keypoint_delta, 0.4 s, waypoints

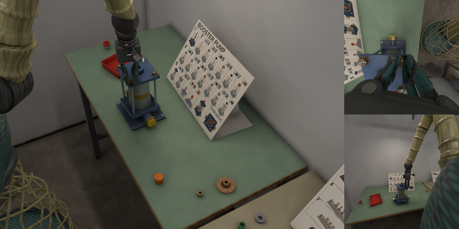R -146 868 1039, -1 100 -1, -98 -1 -22, 16. Base. Camera 1112, 0 71 70, 100 0 0

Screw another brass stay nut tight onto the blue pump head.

R501499500487500471511501529 B500500500
